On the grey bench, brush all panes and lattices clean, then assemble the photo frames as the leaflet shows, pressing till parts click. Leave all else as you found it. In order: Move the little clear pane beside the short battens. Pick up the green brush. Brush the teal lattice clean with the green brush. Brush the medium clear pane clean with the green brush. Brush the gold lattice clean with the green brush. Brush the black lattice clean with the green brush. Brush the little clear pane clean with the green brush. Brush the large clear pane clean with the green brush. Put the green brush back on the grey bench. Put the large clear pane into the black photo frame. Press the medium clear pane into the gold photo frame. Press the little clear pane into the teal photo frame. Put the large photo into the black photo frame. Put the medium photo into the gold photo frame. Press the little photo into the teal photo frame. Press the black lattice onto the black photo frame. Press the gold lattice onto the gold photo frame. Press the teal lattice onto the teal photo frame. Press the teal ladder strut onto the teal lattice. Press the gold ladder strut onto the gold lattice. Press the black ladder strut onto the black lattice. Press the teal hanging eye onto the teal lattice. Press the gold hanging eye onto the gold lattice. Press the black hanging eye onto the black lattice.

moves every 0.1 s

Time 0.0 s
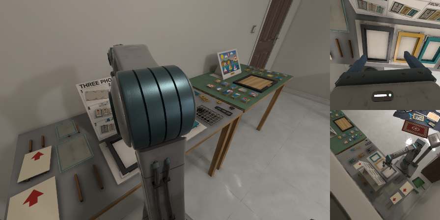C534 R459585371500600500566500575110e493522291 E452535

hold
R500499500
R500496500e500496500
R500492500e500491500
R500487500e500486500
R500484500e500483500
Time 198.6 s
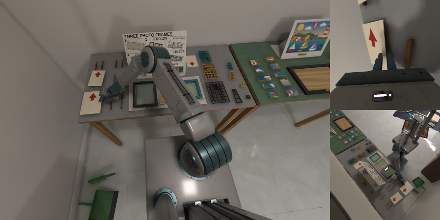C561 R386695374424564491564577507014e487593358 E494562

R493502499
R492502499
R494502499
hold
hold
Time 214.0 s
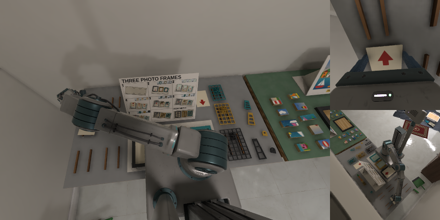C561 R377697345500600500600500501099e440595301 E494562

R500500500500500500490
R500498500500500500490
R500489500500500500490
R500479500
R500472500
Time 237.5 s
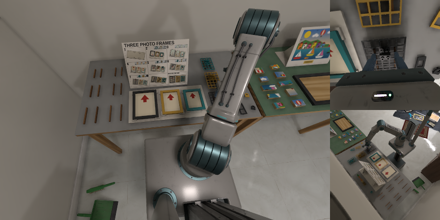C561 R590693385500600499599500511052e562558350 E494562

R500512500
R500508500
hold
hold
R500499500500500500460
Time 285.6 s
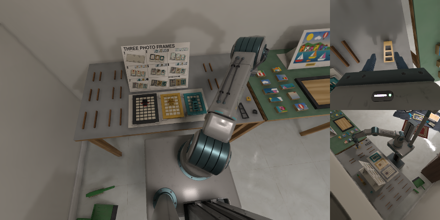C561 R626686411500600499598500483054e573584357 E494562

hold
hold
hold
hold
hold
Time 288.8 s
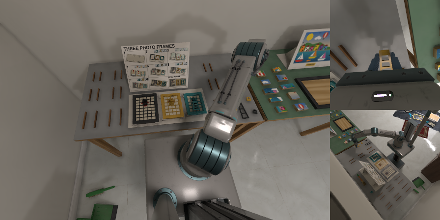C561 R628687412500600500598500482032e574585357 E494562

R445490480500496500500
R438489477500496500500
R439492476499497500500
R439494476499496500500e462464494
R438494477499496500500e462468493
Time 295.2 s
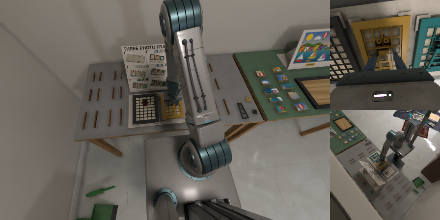C561 R508693366500600499599500510049e507549346 E494562

R500488500
R500477500e490483480
R499470500e488479474
R499471500e492480475
R500482500e496487485
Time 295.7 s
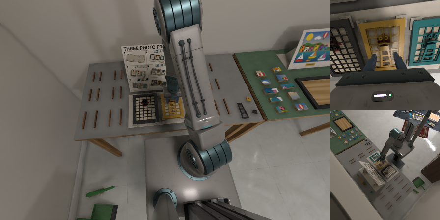C561 R508683366500600500599500510049e504541337 E494562

R501493500e498496495
Re499500500
hold
R505500500500500500505
R526497500
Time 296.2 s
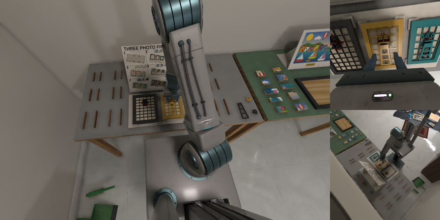C561 R508681366500600499599500510049e504540335 E494562

R550495501
R565494501500500500500
R567495501
R565497500
R565498500
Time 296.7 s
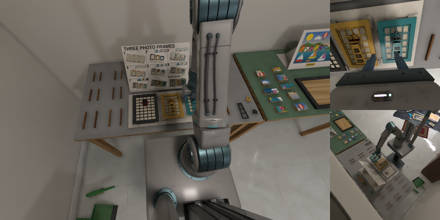C561 R538678366500600499599500510054e526537338 E494562

R566499501
R566501501
R565503500
R565504500500499499500
R565505501
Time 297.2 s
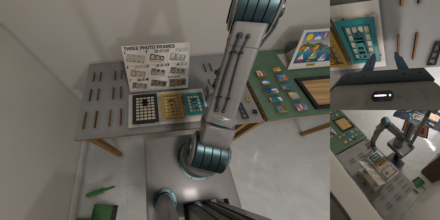C561 R572679367500600500599500511054e549540339 E494562

R565507501
R565508501e538518502
R564509500500500500500e537520502
R562511500e536522501
R560512500
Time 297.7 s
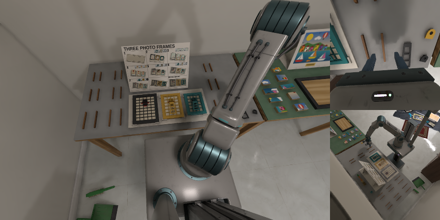C561 R605683368500600499599500511054e569550340 E494562

R554511501
R544509501
R526506500
hold
hold
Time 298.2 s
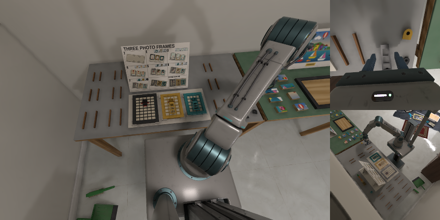C561 R623687368500600500599500511054e580558340 E494562

hold
hold
R500500500
hold
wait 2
R500510501
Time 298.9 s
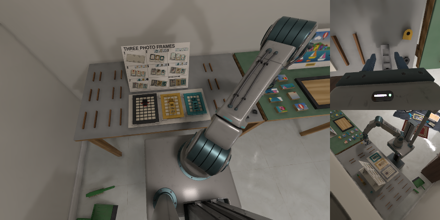C561 R623687368500600500599500511054e580558340 E494562

R500520501500499500500
R501523501
R501519501
R500515500
R500513500
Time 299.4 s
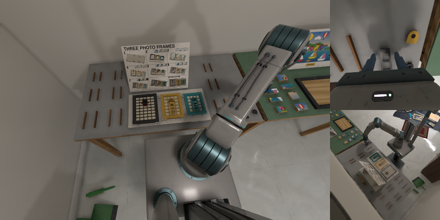C561 R623696369500600500599500512054e583565342 E494562

R500508500
hold
hold
R500500500500500500460
R500500500500500500460
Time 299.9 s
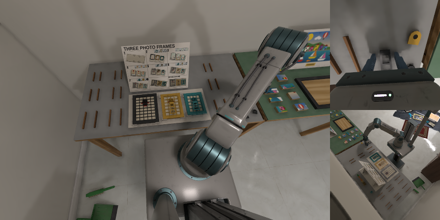C561 R623699369500600500599500512040e584566342 E494562

R500500500500500500460
hold
R500498500
R500489500
R500478500
R500472500
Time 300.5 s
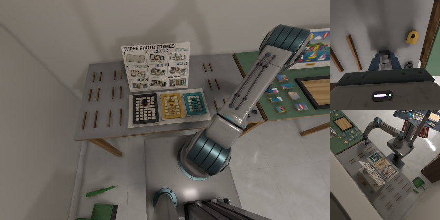C561 R623696369500600500599500512031e582563341 E494562

R500474500
R500484500
hold
hold
hold
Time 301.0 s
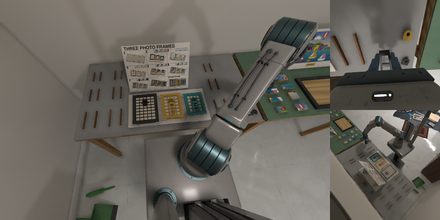C561 R623688369500600500599500512031e580558339 E494562

R474493504
R448486508
R432483510
R433485508e455477505
R434488507e455480504
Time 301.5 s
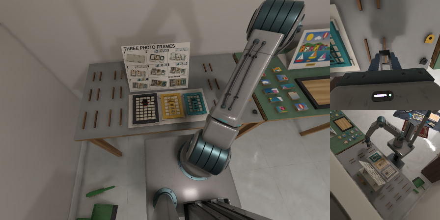C561 R596681372501600500599499512031e565548341 E494562

R433489506e456482502
R432490505e456484500
R433491504e456486499
R433493503500501501500e456488498
R432495502
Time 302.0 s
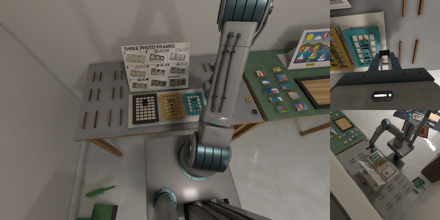C561 R561677374500600500599500511031e542540341 E494562

R432497501
R432499500
R433500499
R432502498
R432503496500500500500
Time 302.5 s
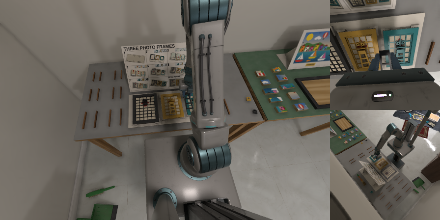C561 R530677373500600500599500511031e519538338 E494562

R432505495
R433506494
R433508493
R434510492
R434511491
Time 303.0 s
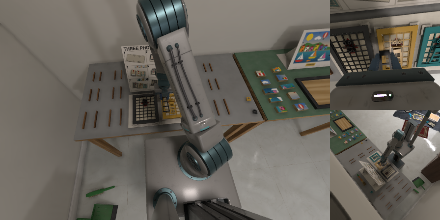C561 R492681369501600499599499511031e495542333 E494562

R435512490e455515485
R437513490e457517483
R445513490e463517485
R455511491
R473506495
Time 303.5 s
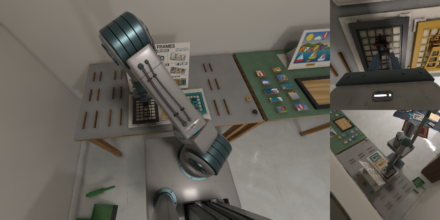C561 R464687364501600499599499511031e475550325 E494562

hold
hold
hold
hold
hold
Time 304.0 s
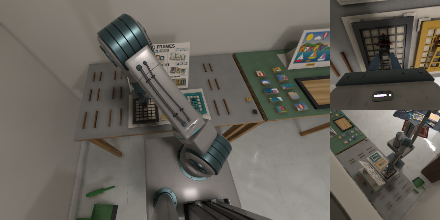C561 R463687364500600499599500511031e474551325 E494562

hold
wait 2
R500505500500501500500
R501509501
R501510501
R501507501
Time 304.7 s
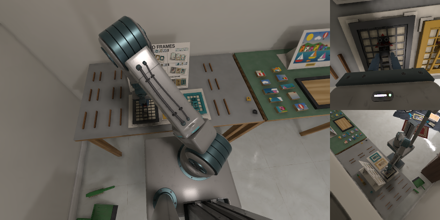C561 R464690364501600499599500510031e473553326 E494562

R500504500
hold
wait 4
R501500500
hold
hold
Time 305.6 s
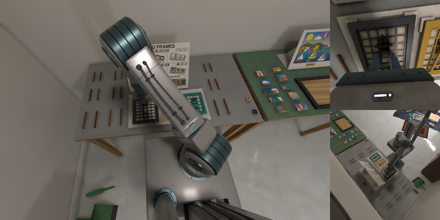C561 R464691364500600499599500510031e473553327 E494562

R500503500
R500506500
R500508500
R500508500
R500505500
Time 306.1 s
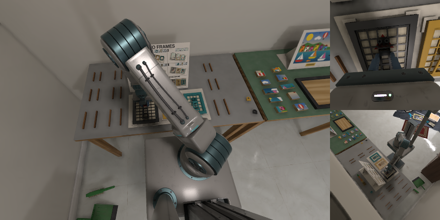C561 R463693364500600499599500510031e472555329 E494562

hold
R501502500
R501499500
R501497500
R500494500
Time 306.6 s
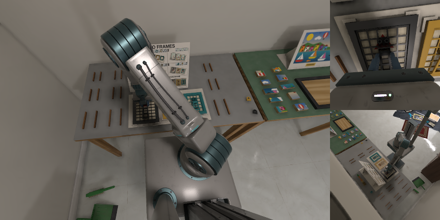C561 R464693364500600499599500510031e473555328 E494562

hold
R500497500
hold
hold
hold
R500495500
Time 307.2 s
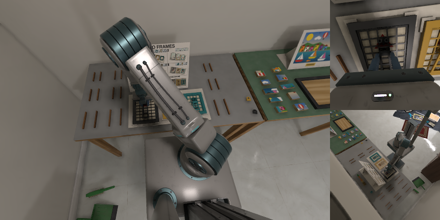C561 R464692364500600499599500510031e473554328 E494562

R500491500
R500488500
R500488500
R500492500
hold
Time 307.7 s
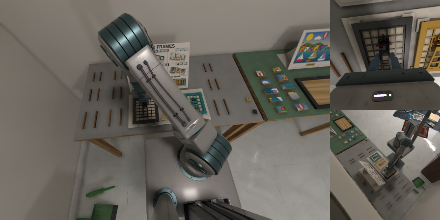C561 R464687364500600499599500510031e474550325 E494562

hold
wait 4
R500505500
R500510500
R500511500
R500508500
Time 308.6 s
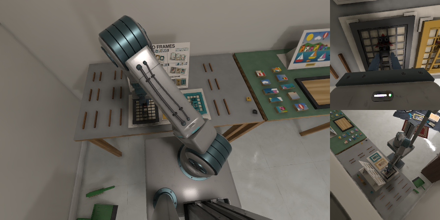C561 R464690364501600499599499510031e473553327 E494562

R500504500
hold
hold
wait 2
R500503500
R501507500
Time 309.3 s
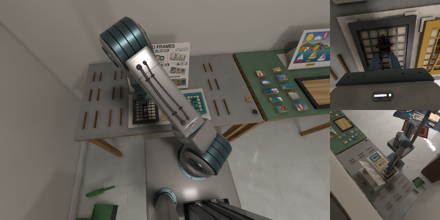C561 R463691364500600499599500510031e473554328 E494562

R501510500
R500509500
R500506500
hold
hold
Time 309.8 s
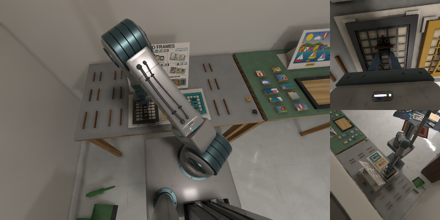C561 R463694364500600499599500510031e473555329 E494562

hold
R500506499501499500500
hold
hold
R500503499500500500500
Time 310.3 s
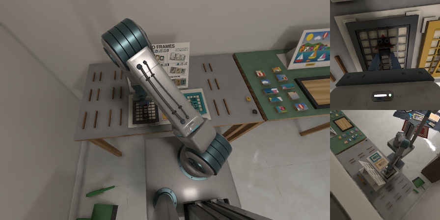C561 R463694364500600500599500511031e473555329 E494562

R500500499
R500497499
R500494500
hold
hold
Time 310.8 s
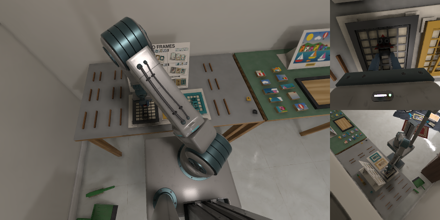C561 R463692364500600500599500511031e473554328 E494562

R501499500
hold
hold
R500502499
R500504499500500500517
R500504499
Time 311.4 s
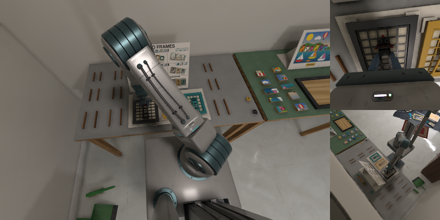C561 R464693364500600500599500511045e473555329 E494562

hold
hold
R500498501
R500488501
R500476500
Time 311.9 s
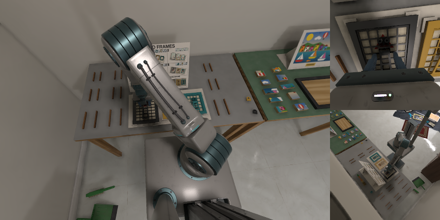C561 R464693364500600500599500511048e474554328 E494562

R500470499
R501471499
R501482500
hold
hold
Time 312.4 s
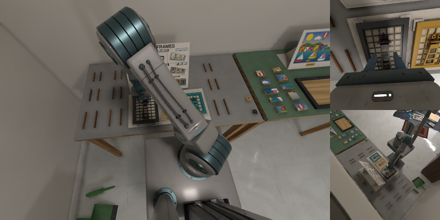C561 R464681364500600500599500511048e476546322 E494562

hold
R495482501500486500503
R490464502500471500500e511480484
R487455502500464500495
R488458501499464500500
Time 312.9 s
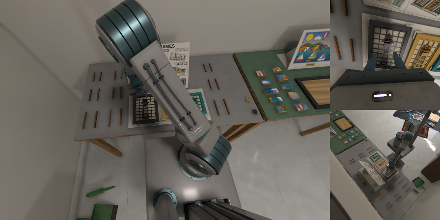C561 R460669365500600500591500542046e480540317 E494562

R488460503499464500500
R488461503500464500500
R488462502500464500500
R488463502500464499500
R488465502500464499500
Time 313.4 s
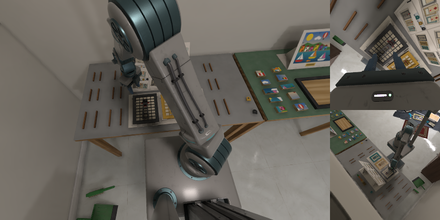C561 R454649366500600500547500588046e490531312 E494562

R488467502500464500500
R488468502500465500500e511493495
R488469502500465500500e509494495
R487471502500464500500e508495497
R488472502500464500500
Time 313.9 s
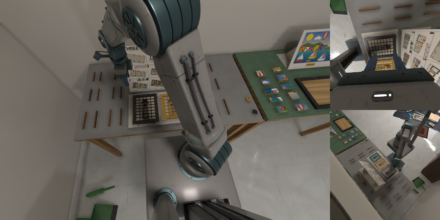C561 R448633367500600500484500599046e496527310 E494562

R488474502500464500500
R489476502500466500500
R493485502500478500500
R497494501
R500500500
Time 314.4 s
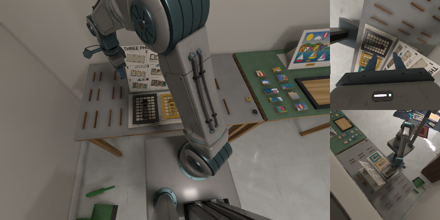C561 R443623368500600500442500582046e498526310 E494562

hold
hold
hold
R500500500 B503500500
B510500500
B522500500
